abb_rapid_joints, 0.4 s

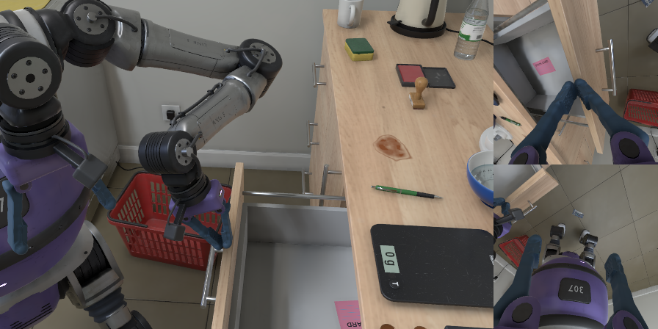R joints 103 4 -81 95 -76 98 -87, 373 55 1073, 0 0 -100, 0 -100 0, 100. L joints 44 62 -66 137 43 -101 21, 362 306 848, 27 27 -92, -66 -64 -39, 0. Torso joints 215. Camera 846 -55 1502, -59 51 -62, 65 76 0
T_ROB_R: MoveAbsJ [103.4,3.8,-81.3,94.9,-75.7,98.2,-86.9], vmax, fine, tool0;
T_ROB_R: g_MoveTo 100.0;
T_ROB_L: MoveAbsJ [44.4,62.1,-65.9,136.6,42.8,-101.4,21.2], vmax, fine, tool0;
T_ROB_L: g_MoveTo 0.0;
Set_torso [215.1];

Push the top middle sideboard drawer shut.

T_ROB_L: MoveAbsJ [36.1,60.1,-72.9,134.9,29.7,-97.1,26.1], vmax, fine, tool0;
